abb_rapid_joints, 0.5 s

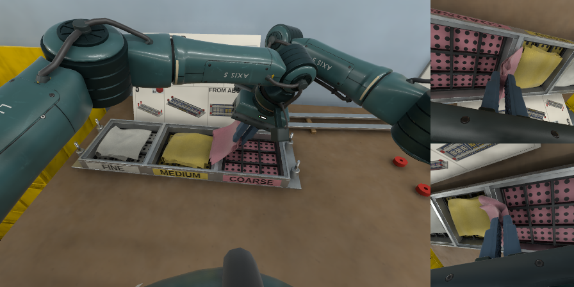R joints 86 11 -79 53 -84 82 42, 598 -17 123, 0 35 -93, -2 -93 -35, 5. L joints 100 -5 -103 69 -91 98 -109, 503 -15 122, 16 36 -92, -3 93 36, 9. Torso joints 271. Base. Head 6 43. Camera 112 8 464, 73 7 -68, 10 -100 0
T_ROB_R: MoveAbsJ [86.3,11.2,-79.0,52.8,-83.6,82.1,41.7], vmax, fine, tool0;
T_ROB_R: g_MoveTo 5.5;
T_ROB_L: MoveAbsJ [100.4,-4.6,-103.4,68.5,-90.7,97.6,-109.0], vmax, fine, tool0;
T_ROB_L: g_MoveTo 9.3;
Set_torso [271.2];
Set_base [0.0,0.0,0.0];
Set_head [5.6,43.0];

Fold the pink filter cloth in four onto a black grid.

T_ROB_R: MoveAbsJ [85.9,13.5,-78.9,54.8,-83.5,82.2,41.4], vmax, fine, tool0;
T_ROB_R: g_MoveTo 7.2;
T_ROB_L: MoveAbsJ [99.8,-7.2,-103.4,65.9,-90.7,97.7,-109.0], vmax, fine, tool0;
T_ROB_L: g_MoveTo 5.4;
Set_base [0.0,0.3,0.0];
